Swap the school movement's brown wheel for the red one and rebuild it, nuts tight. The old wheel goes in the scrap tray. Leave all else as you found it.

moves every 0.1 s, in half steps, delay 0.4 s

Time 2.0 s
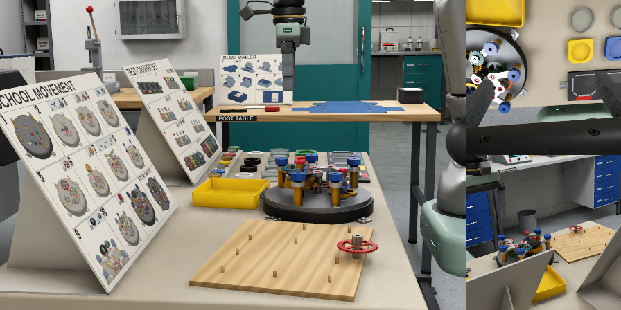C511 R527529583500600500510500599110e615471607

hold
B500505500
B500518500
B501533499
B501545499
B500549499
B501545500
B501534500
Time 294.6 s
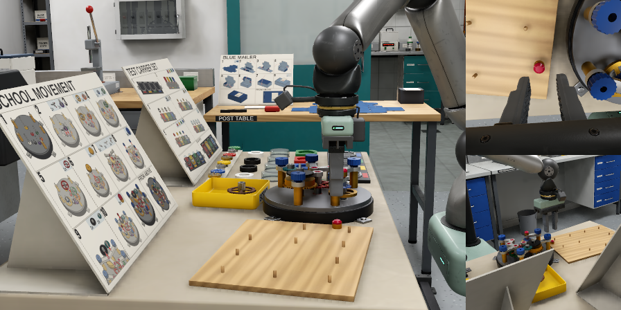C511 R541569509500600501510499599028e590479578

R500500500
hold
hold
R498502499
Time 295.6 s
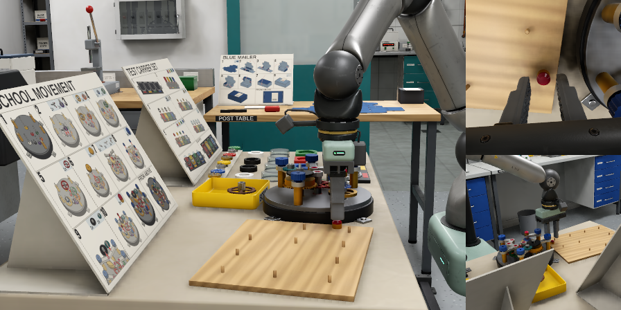C511 R542576508500600500510500599028e586481577

hold
hold
R500500500499500502472
hold
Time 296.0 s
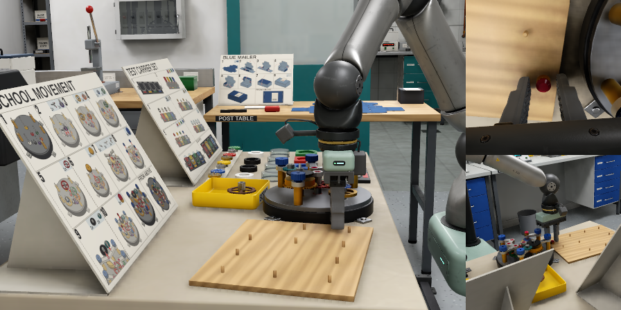C511 R542580508500600500510500599028e584482576

hold
hold
hold
hold
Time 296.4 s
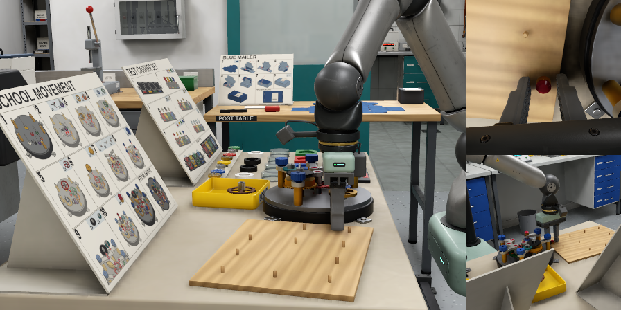C511 R542581508500600500510500599015e585481576

R500480500
R498458504
R496432512
R493414523
R484410544
R474422563
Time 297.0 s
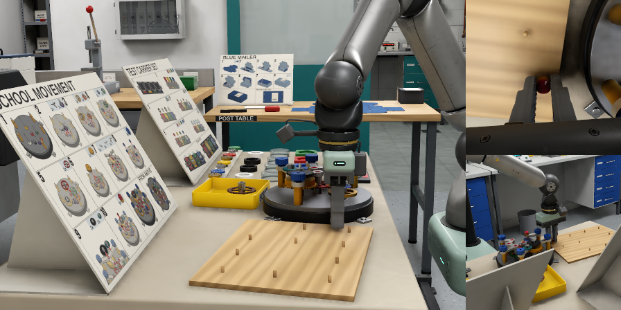C511 R542579508500600500510500599015e585481576

R470444581e536486530
R467468591
R466494593
R471514579501500498500
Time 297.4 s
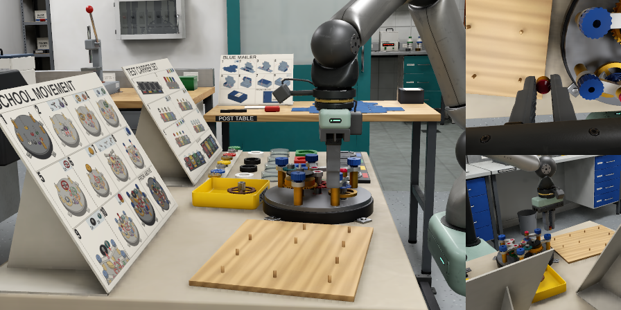C511 R539562513499600500510500599015e595476580

R479524554
R488524528
R497514510
R498506504
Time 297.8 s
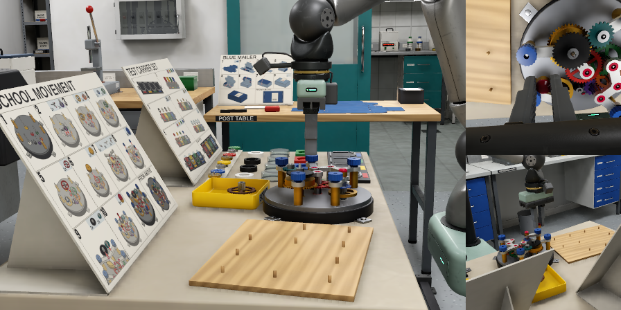C511 R532554532500600499510501599015e602474586

hold
R500500500
hold
R500506500
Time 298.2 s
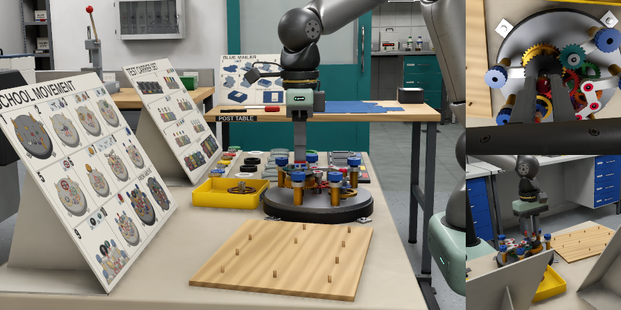C511 R529558540500600500510500599015e601474588

R500514500
R500516500
R501516498
R500514500
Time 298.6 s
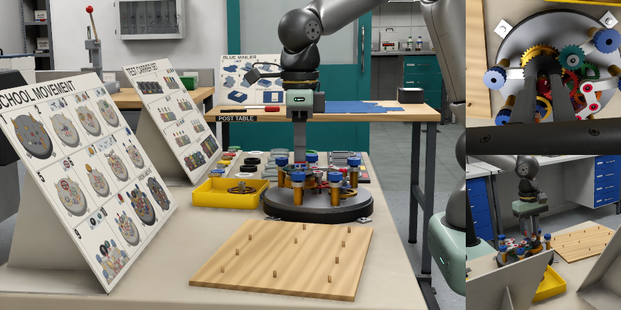C511 R529558540500600500510500599015e601474588

R500510500
R500510500
hold
R500502500
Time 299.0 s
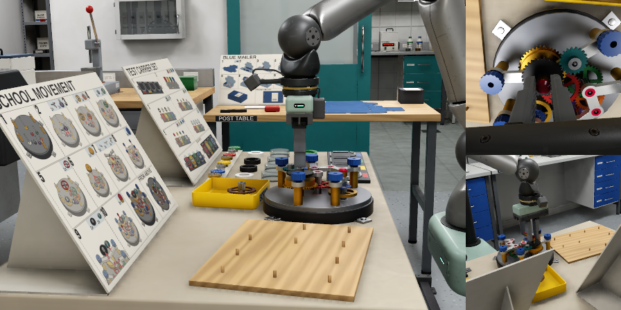C511 R529561540500600500510500599015e600474588

R500496500
hold
hold
R500500500
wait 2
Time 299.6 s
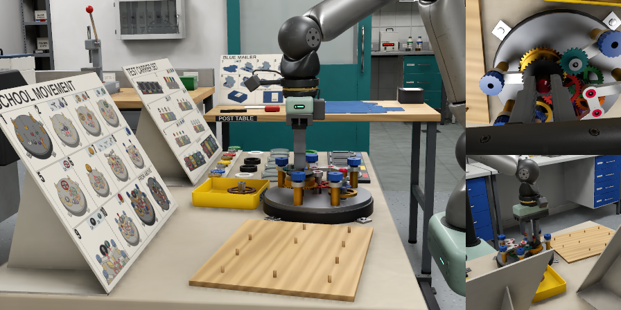C511 R529562540500600500510500599015e600474588

hold
R500500500500500500515
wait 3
R500492500
R500474500
R504450500500500500540
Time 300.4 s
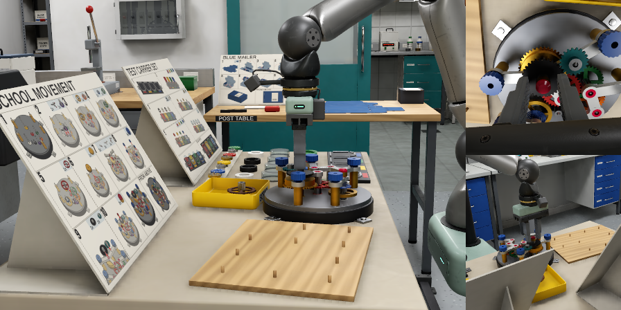C511 R529562540500600500510500599030e600474588

R516426499500500500540
R531416496500500500540
R548424493500500500540
R556442492500500500540
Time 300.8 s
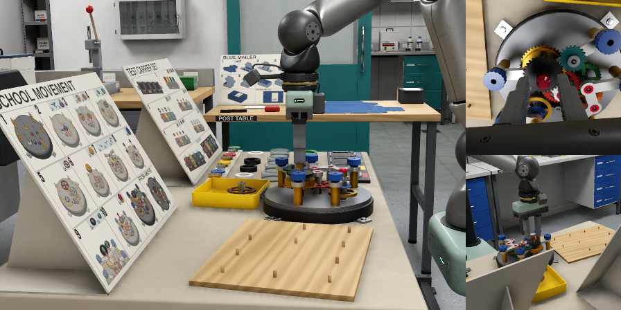C511 R529558540500600500510500599030e601474588

R547462495501500498540
R529480497501500498540
R512494499500500500540
R504500500500500500535
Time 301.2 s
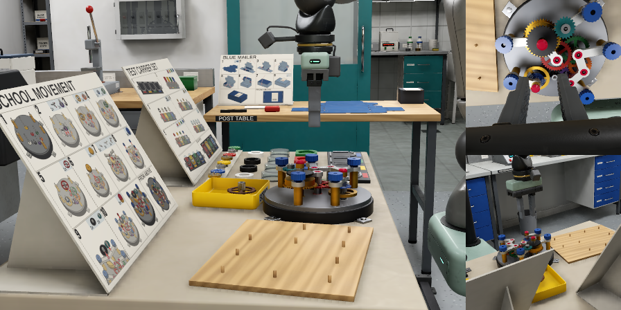C511 R537541539499600500510500599030e614471584

hold
hold
hold
hold
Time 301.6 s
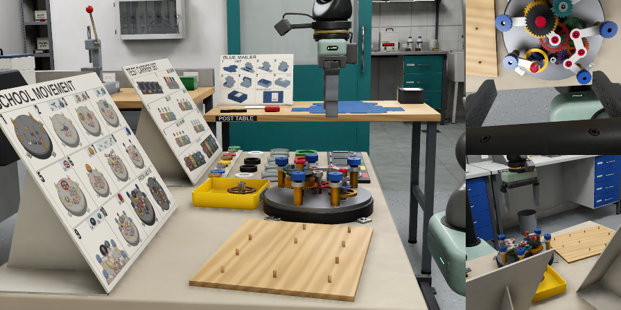C511 R543537538500600500510500599105e623470580

hold
hold
hold
hold
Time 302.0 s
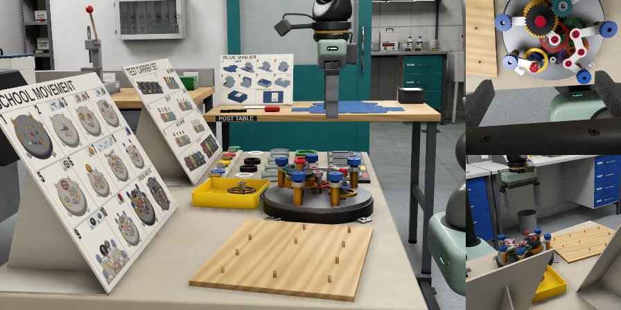C511 R543537538500600500510500599110e623470580

hold
hold
hold
hold
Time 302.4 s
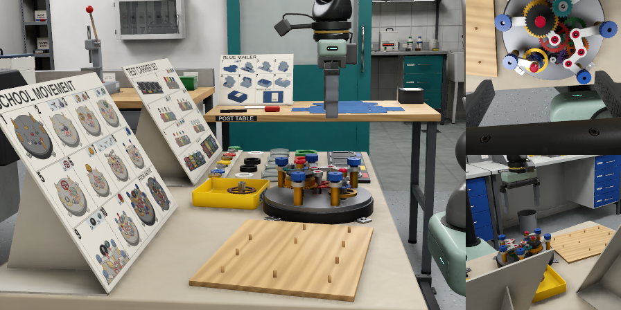C511 R543537538500600500510500599110e623470580

done
